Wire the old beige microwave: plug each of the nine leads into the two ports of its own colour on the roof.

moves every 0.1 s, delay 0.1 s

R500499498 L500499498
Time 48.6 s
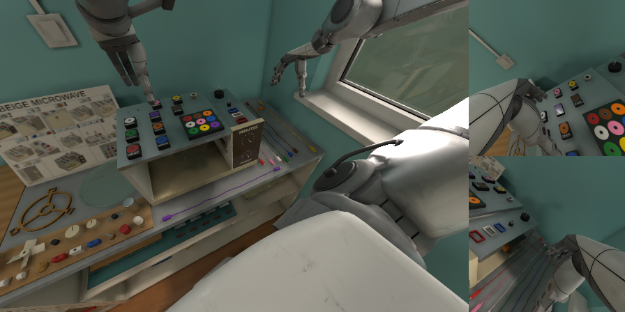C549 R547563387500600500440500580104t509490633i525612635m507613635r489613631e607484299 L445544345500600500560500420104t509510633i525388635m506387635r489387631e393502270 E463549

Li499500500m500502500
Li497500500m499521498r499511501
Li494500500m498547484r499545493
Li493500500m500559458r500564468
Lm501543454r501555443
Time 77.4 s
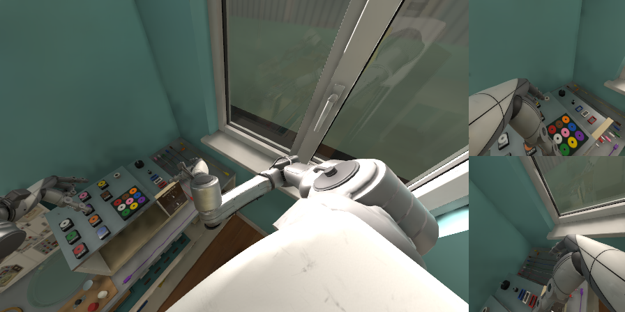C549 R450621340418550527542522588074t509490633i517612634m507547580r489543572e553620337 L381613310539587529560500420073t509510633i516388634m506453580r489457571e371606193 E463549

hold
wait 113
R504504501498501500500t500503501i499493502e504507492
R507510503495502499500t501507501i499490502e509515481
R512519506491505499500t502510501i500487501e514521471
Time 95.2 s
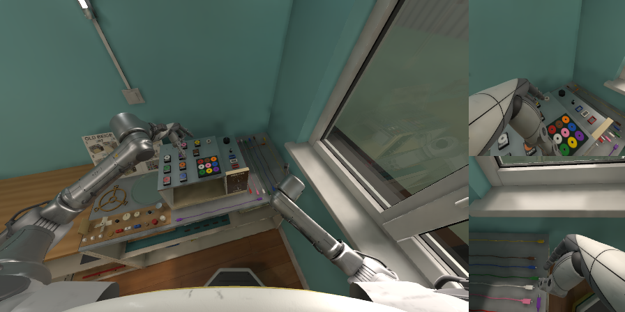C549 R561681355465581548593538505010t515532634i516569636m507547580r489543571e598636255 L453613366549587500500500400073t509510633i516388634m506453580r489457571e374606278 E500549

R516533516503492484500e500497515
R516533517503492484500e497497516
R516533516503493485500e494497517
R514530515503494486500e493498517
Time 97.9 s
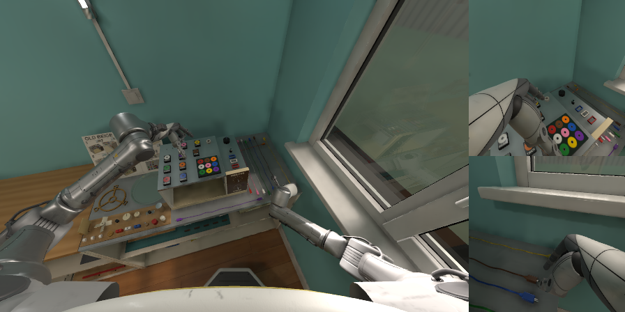C549 R572706369488587548597500524010t515532634i516569636m507547580r489543571e594635267 L453613366549587500500500400073t509510633i516388634m506453580r489457571e374606278 E500549

R497512510
R499511507500499500500
R499509504
R499508502
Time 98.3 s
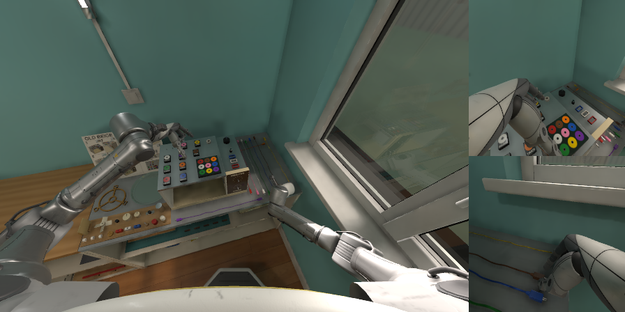C549 R572711373487587548597500526010t515532634i516569636m507547580r489543571e590635270 L453613366549587500500500400073t509510633i516388634m506453580r489457571e374606278 E500549

R500506500
R501504500
hold
hold
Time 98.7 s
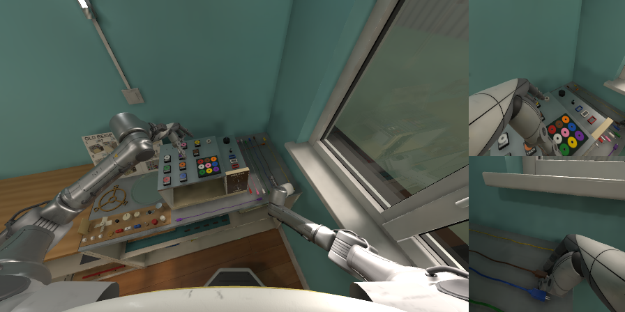C549 R571713374487587548597500526010t516532634i516569636m507547580r489543571e589635271 L453613366549587500500500400073t509510633i516388634m506453580r489457571e374606278 E500549

Rt500499500
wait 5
Rt500500501i500497500
Rt501504501i501494500
hold
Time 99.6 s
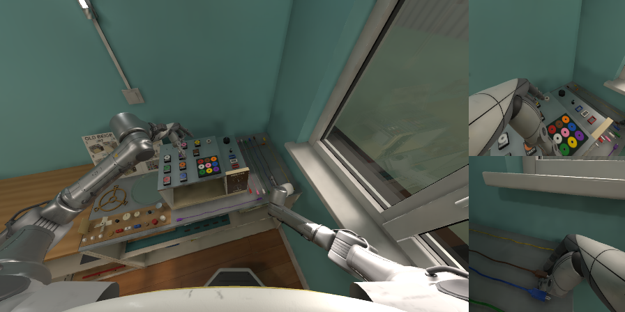C549 R571713374487587548597500526009t516532634i517568636m507547580r489543571e589635271 L453613366549587500500500400073t509510633i516388634m506453580r489457571e375606278 E500549

Rt501506500i501494500
Rt501507500i500496500
Rt501507498i500495498
Rt501513496i501489496m500500497r500500497
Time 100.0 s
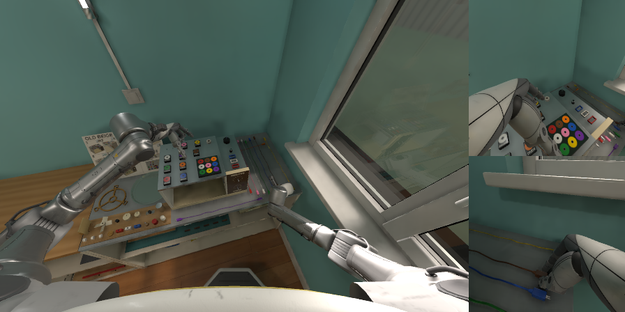C549 R571713374487587548597500526002t516536635i517562636m507547580r489543571e589635271 L453613366549587500500500400073t509510633i516388634m506453580r489457571e375606278 E500549

Rt502518493i503483493
Rt502518494m500500496r500500497
Rt502518494m500500497r500500497
R501501499t501517494m500500497r500500497
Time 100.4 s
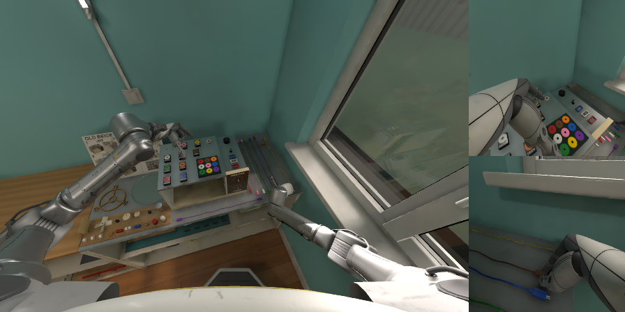C549 R571713374487587548597500526000t516538634i517561635m507547576r489544568e589635271 L453613366549587500500500400073t509510633i516388634m506453580r489457571e375606278 E500549

Rt501517494m500500497r500500497
Rt501517494i503484494m500500497r500501497
Rt501517494m500500497r500501497
Rt501517494m500500497r500501497
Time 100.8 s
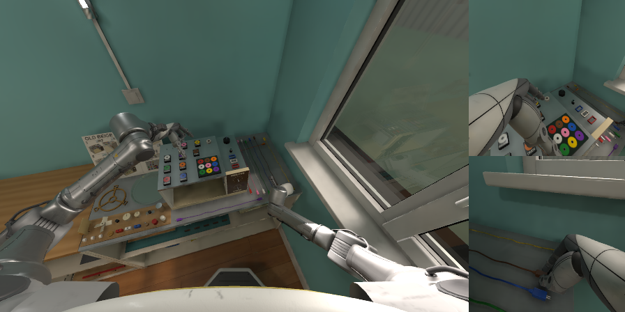C549 R571714374487587548597500526000t516538634i518561635m507548573r489544564e588635271 L453613366549587500500500400073t509510633i516388634m506453580r489457571e375606278 E500549

Rt501517494m500500497
Rt501517494m500500497r500501498
Rt501517494m500501497
Rt501517494r500502499
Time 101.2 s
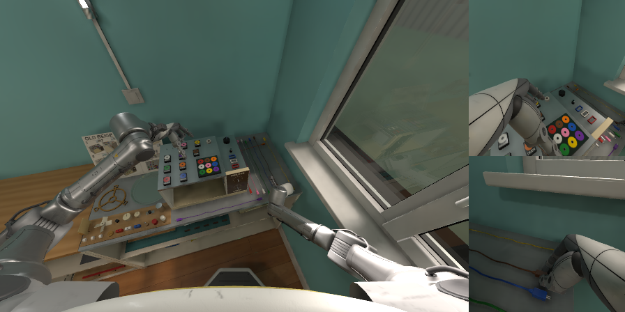C549 R571714374487587548597500526000t516538634i518561635m507548569r489545561e588635271 L453613366549587500500500400073t509510633i516388634m506453580r489457571e375606278 E500549

Rt501517494
Rt501517494
Rt501517494
Rt501517494i502483493
Rt501517494
Rt501517494
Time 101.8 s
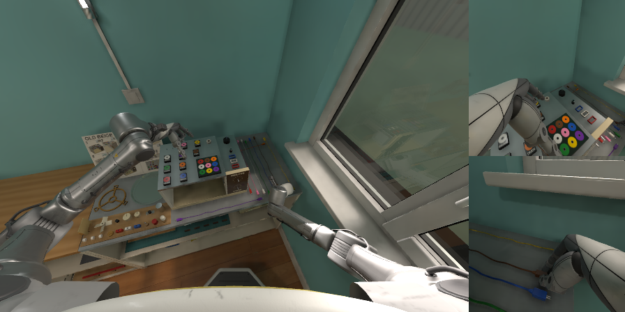C549 R571714374487587548597500526000t516538634i517561635m507549568r489547560e588635271 L453613366549587500500500400073t509510633i516388634m506453580r489457571e375606278 E500549

R502500498t501517494 Lt501496501i500506501
R502495497t501517494 L504500501500501500500t501493501i500510501
R501487495501500500500t501517494e509497497 L508501505500502500500t502490501i500512501
R499474493502499500500t501514496i503486495e516497493 L514502509500504500500t502489500i500510500
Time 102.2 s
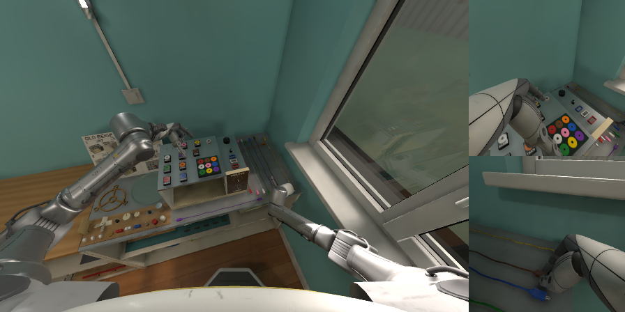C549 R571712373487587548597500526000t516538634i517561635m507549568r489547560e590635270 L454614367549587500499500400064t510505634i516396635m506453580r489457571e375606279 E500549

R498464491503499500500t500513496i502488495e519497489 L518503512500505500500t502490500i500510500
R493456491506498502500t500514496i502486495e519498486 L521503514500506500500t502491500i500510500
R487451491509497503500t501516495i502484494e517497485 L522504515500506500500t502491500i500511500
R485448491510496502500t501518494e515497486 L521504515501506500500t502490500i500511500
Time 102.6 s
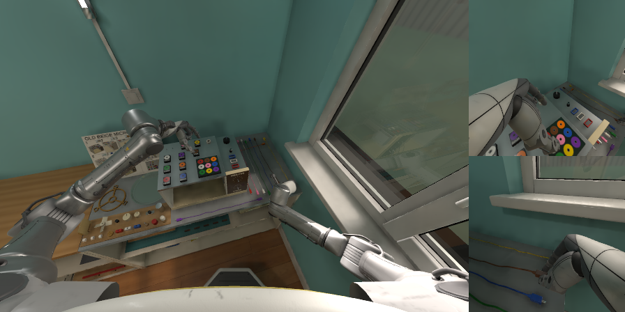C549 R569696370484583553596500528001t516538634i517561635m507549568r489547560e599634264 L461615372549587495491500400045t512493634i516409635m506453580r489457571e381605287 E500549

R484447491511496502500t501517494i503483493e513498488 L521504514501506500500t502490500i500511500
R483447491511497503500t501517494e511498490 L520504515500505500500t502490500i500505500
R483447491511497503500t501517494e509498492 L521504515500505500500t501492500i500505500
R484446493511496503500t501517494e508497495 L521504515501506500500t499503500i500502500
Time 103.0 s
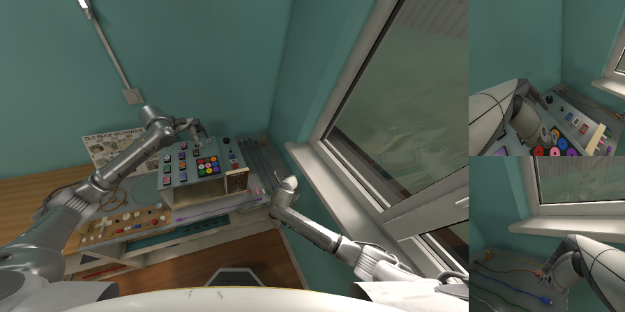C549 R562674367479574564595499533000t516538634i517560635m507549568r489547560e604633259 L470618379548587491483499402028t513480634i516420635m507453580r489457571e388605295 E500549

R487447494511496503500t501517494e508496497 L521505515501506500500t500492498i501515497m500500498r500500499
R491446497511496503500t500517494e509495501 L520505515500506500500t500501500i500501500m500499500r500499500
R495445500510497503500t500517494e509494505 L519506514500505500500t501496500i500499500
R497444503509497502500t500517494e509492508 L519507513501505500500t500491499i500506499m500499500r500500499
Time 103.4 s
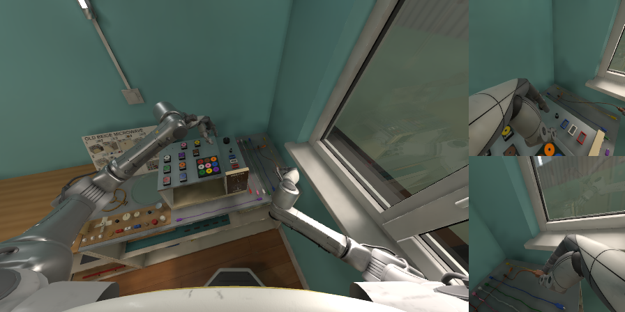C549 R556651365472563573593497537000t516538634i517560635m507549568r489547560e608631258 L479620386547587486473499404021t514477634i517427635m507453579r489456571e395603303 E500549

R498446506509497502500t500517494e507491512 L518508512501505500500t502476494i503523493m500500497r500500497
R496452514508497502500t500517494e502492519 L518509512500505500500t500500501i499498500m500501500r500501500
R494459524507498502500t500517494e497493528 L517509513500505500500t499508502
R490467536505499501500t500517494e490492537 L517510513501505500500i498484504m500500502r500500502
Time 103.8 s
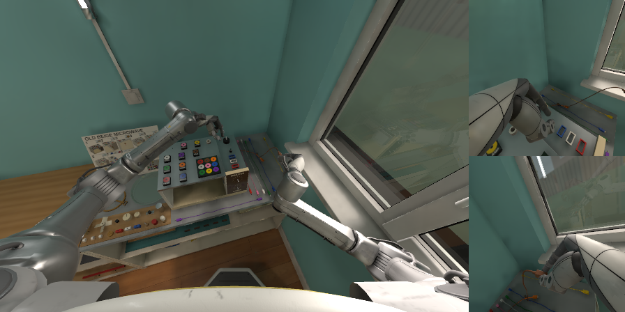C549 R555630370467553578591496541001t516538634i517560635m507549568r489547560e609627266 L486624392546587483466499406006t516466633i518434633m507453579r489457570e403602309 E500549

R488473544503499501500t500515495i503486495e485490543 L517510513501504500500
R486475547502499501500t499513496i502488496e482488544 L517509512500504500500
R487475545503499500500t500515495i503486495e482486541 L518509512500505500500
R487470538503498500500t500516494i502484493e484485537 L517509512501505500500
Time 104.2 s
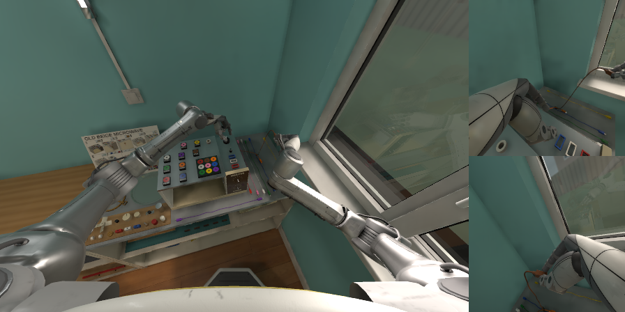C549 R549617391466549580591495542001t516538634i518561636m507549568r489547560e602622283 L495630398544587479458499409022t514476634i517423635m507453580r489456571e411600313 E500549

R486465526503497500500t500517494i502483493e488485532 L517508512501505500500
R486457510503496500500t500517494e494484526 L517508511501505500500
R486451498503495500500t500515495i503486495e499484521 L516507510500504500500
R486447491503494499500t499510497i502491497e500483519 L512505507500503500500
